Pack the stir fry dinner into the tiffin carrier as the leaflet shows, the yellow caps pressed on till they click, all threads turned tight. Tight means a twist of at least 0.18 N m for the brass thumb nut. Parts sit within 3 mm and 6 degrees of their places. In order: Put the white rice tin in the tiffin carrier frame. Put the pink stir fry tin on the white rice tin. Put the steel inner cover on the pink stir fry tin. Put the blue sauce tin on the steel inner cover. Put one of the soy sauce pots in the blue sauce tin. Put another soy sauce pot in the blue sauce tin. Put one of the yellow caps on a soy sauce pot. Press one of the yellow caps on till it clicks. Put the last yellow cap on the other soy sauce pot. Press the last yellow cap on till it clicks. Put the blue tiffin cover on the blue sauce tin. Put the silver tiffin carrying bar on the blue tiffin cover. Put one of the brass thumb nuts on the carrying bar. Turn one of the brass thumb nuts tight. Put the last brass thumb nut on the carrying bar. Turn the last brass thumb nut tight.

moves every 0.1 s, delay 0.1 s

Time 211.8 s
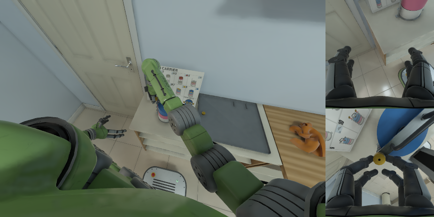C556 R487643367500600500522500403023t518480646i518519646m482509643r482491643e520585298 L426657324539568562577512438126t518574647i518426647m482426647r482574647e468618246

R503498508501557500500r500502500
R504499507501557500500m500499500
R506499506500557501500
R508499505500558501500
R509499503500558500500
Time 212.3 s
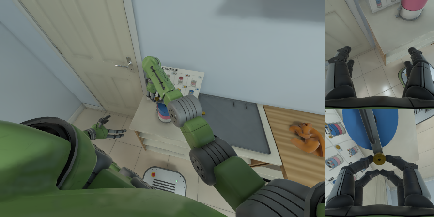C556 R488643372500600500425500434022t518481646i518519646m482507643r482493643e521577302 L426657324539568562577512438126t518574647i518426647m482426647r482574647e468618246

R509499501500553500500t500506498i500490497r500501500
R506499500501533500500t500502499i500497499m500499500r500501500
R502499498500508500500t500499500i500501500m500501500r500499500
R497499497500477500500t500498500i500501500m500502500r500498500
R494499496500454500500t500498500i500501500m500502500r500497500
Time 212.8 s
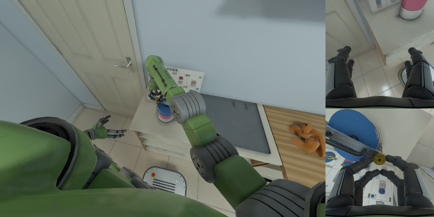C556 R490643373500600500401500485025t518479646i518521647m482508643r482492643e521575302 L426657324539568562577512438126t518574647i518426647m482426647r482574647e468618246

R493499495500444500500t500498500i500502500m500503500r500497500
R494499493500442500500t500497500i500504500m500504500r500496500
R496499491501442500500i500503500m500507501r500493501
R497499490501443500500t500499501m500511503r500490503
R499499490500443500500m500510503r500490503
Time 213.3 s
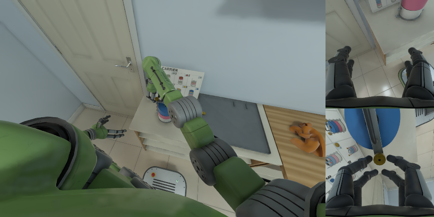C556 R487643370500600501464500407033t518476646i518524647m482514643r482486644e520583299 L426657324539568562577512438126t518574647i518426647m482426647r482574647e468618246

R500500490500443500500t500502501i500497500m500502503r500498503
R502500490500442500500t500505500i500495500r500501501
R504500491500447499500t500506500i500495500
R504499494500467500500t500503499i500496499m500497499r500504499
R502499497500492500500t500506498i500492497m500492497r500508497
